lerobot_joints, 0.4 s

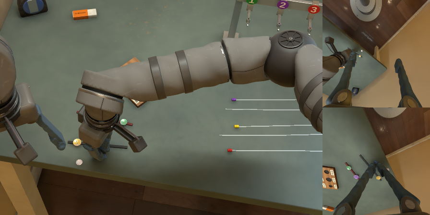R joints 78 19 -94 82 -131 91 -167, 580 -38 28, 9 4 -100, -42 91 0, 6. L joints 94 32 -80 94 140 -128 95, 542 132 269, 0 0 -100, 24 97 0, 124. Camera 96 208 1082, 40 -34 -85, -61 -79 3
{"right_j1.pos": 77.8, "right_j2.pos": 18.7, "right_j3.pos": -94.3, "right_j4.pos": 81.6, "right_j5.pos": -130.7, "right_j6.pos": 90.7, "right_j7.pos": -166.7, "right_grip.pos": 5, "left_j1.pos": 94.4, "left_j2.pos": 31.6, "left_j3.pos": -80.0, "left_j4.pos": 93.7, "left_j5.pos": 140.1, "left_j6.pos": -127.6, "left_j7.pos": 94.5, "left_grip.pos": 100}

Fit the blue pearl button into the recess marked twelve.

{"right_j1.pos": 75.4, "right_j2.pos": 18.2, "right_j3.pos": -94.8, "right_j4.pos": 79.8, "right_j5.pos": -131.7, "right_j6.pos": 88.5, "right_j7.pos": -164.7, "right_grip.pos": 6, "left_j1.pos": 94.4, "left_j2.pos": 31.6, "left_j3.pos": -80.0, "left_j4.pos": 93.6, "left_j5.pos": 140.1, "left_j6.pos": -127.6, "left_j7.pos": 94.4, "left_grip.pos": 100}
